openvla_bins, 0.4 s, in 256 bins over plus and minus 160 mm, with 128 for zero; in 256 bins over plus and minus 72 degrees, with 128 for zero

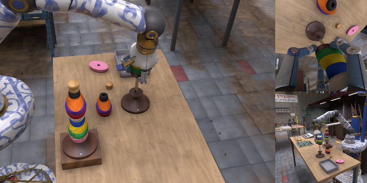R 6 -61 1026, -13 46 88, -14 -88 44, 47, tips 0 -21 145, 33 17 146, -34 18 146. Base. Camera 1610, 6 -74 -67

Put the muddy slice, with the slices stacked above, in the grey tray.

130 93 95 128 128 128 59 128 127 128 128 128 128 129 128 128 128 128 128
